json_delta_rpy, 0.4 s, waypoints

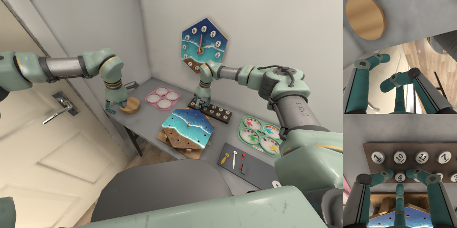R 600 -271 36, 0 0 -100, -95 -31 0, 33, tips 0 -24 146, 21 12 147, -21 13 147. L 520 176 151, 10 17 -98, -49 -85 -19, 46, tips 0 -28 102, 28 -16 147, -28 -16 147. Base. Camera 104 -12 560, 64 -10 -76, -15 -99 0

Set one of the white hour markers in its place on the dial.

{"right": {"position": {"x": -0.4, "y": 0.5, "z": -2.8}, "grip": 0.22, "thumb": {"thumb_x": 0.0, "thumb_y": 1.9, "thumb_z": 0.0}, "index": {"index_x": -2.1, "index_y": -1.0, "index_z": 0.0}, "middle": {"middle_x": 2.1, "middle_y": -1.5, "middle_z": 0.0}}, "left": {"position": {"x": 0.1, "y": 0.4, "z": -0.1}, "rotation": {"roll": 0.1, "pitch": 0.1, "yaw": -0.3}, "grip": 0.33, "thumb": {"thumb_x": 0.0, "thumb_y": 0.2, "thumb_z": -0.5}, "index": {"index_x": -0.2, "index_y": -0.4, "index_z": -0.1}, "middle": {"middle_x": 0.1, "middle_y": -0.7, "middle_z": 0.3}}, "base": {"forward": 0.1, "left": 0.0, "turn_left": 0.0}}
